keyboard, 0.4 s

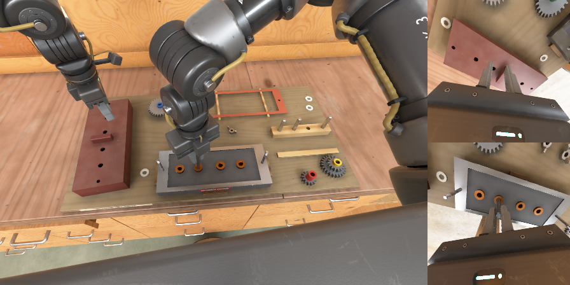R -45 447 249, 0 100 0, 83 0 56, 11. L -306 420 380, 0 100 0, 50 0 -87, 26. Base. Head -9 57. Camera 565, 0 84 55, 100 0 0

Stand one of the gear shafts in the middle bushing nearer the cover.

R> f10 x11
